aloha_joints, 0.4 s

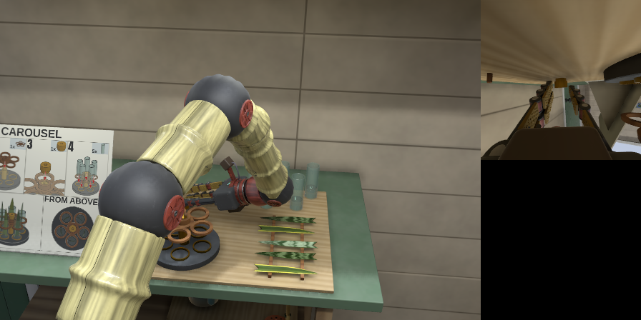R joints 44 45 20 79 77 71 39, 688 -276 900, 65 65 -39, -71 71 1, 36. Torso joints 177. Camera -455 -66 1665, 83 -26 -49, -29 -96 1
[0.764, 0.789, 0.344, 1.381, 1.343, 1.238, 0.675, 0.27, 0.177]

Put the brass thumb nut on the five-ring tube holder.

[0.689, 0.682, 0.285, 1.431, 1.083, 1.011, 0.927, 0.32, 0.177]
